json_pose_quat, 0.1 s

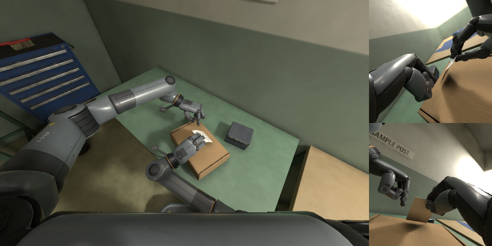R 411 -63 165, 65 -64 -41, 3 -52 85, 0, tips 17 42 122, 24 54 124, 6 54 124, -13 49 121. L 510 -71 147, -27 -39 -88, 21 87 -45, 0, tips 24 -43 81, 23 -47 124, 6 -44 75, -13 -40 67. Base. Head 0 52. Camera 126 0 640, 61 0 -79, 0 -100 0
{"right": {"position": [0.411, -0.063, 0.165], "rotation": [0.455, 0.820, 0.182, 0.295], "gripper": 0.000, "thumb": [0.017, 0.042, 0.122], "index": [0.024, 0.054, 0.124], "middle": [0.006, 0.054, 0.124], "ring": [-0.013, 0.049, 0.121]}, "left": {"position": [0.510, -0.071, 0.147], "rotation": [0.112, -0.133, -0.960, 0.219], "gripper": 0.000, "thumb": [0.024, -0.043, 0.081], "index": [0.023, -0.047, 0.124], "middle": [0.006, -0.044, 0.075], "ring": [-0.013, -0.040, 0.067]}, "base": [0.000, 0.000, 0.000], "head": [0.001, 0.909]}

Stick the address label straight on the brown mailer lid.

{"right": {"thumb": [0.019, 0.051, 0.119], "index": [0.024, 0.048, 0.122], "middle": [0.006, 0.051, 0.122]}, "left": {"thumb": [0.024, -0.044, 0.080]}}
